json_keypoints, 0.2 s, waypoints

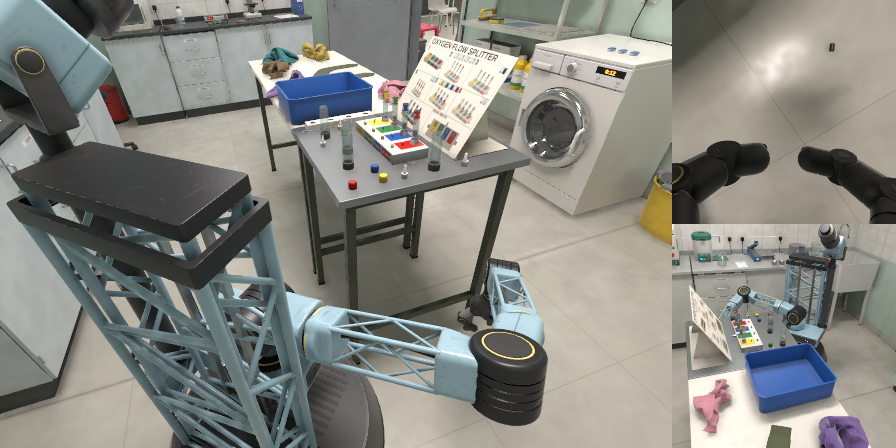R 514 -482 284, 4 1 -100, 13 -99 -1, 24, tips 0 -25 157, 30 125 157, 0 22 160, -30 125 157. Base. Camera -322 -408 1290, 71 38 -60, 43 -90 -5
{"arm": {"points": [509.5, -484.0, 403.7, 511.0, -460.9, 284.0, 516.5, -504.1, 283.6], "thumb": [0.0, -24.6, 157.4], "index": [30.3, 124.8, 156.8], "middle": [0.0, 22.3, 159.8], "ring": [-30.3, 125.0, 156.6]}, "base": [0.0, 0.0, 0.000]}

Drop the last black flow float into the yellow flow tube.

{"arm": {"points": [498.7, -493.5, 404.5, 501.1, -471.3, 284.6, 505.5, -514.8, 284.6], "thumb": [0.0, -24.2, 156.8], "index": [30.3, 124.9, 156.7], "middle": [0.0, 22.2, 159.9], "ring": [-30.3, 124.7, 156.4]}, "base": [0.0, 0.0, 0.013]}
